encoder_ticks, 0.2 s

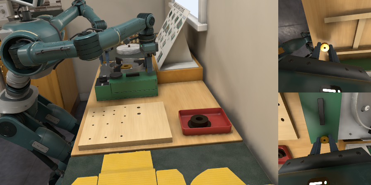R joints 99 33 -91 78 -83 96 -140, 540 -183 112, 0 -1 -100, -9 100 -1, 26. L joints 120 56 -124 132 -82 74 136, 335 215 41, -1 0 -100, 92 -40 -1, 26. Torso joints 251. Base. Camera 407 -1280 506, 7 91 -41, 99 -11 -8
3178,2423,1010,2939,1101,3138,459,26,3417,2689,642,3545,1114,2889,3592,26,251,0,0,2048

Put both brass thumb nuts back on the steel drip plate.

3190,2386,1019,2905,1109,3155,442,1,3472,2680,699,3530,1208,2951,3581,1,251,0,0,2048
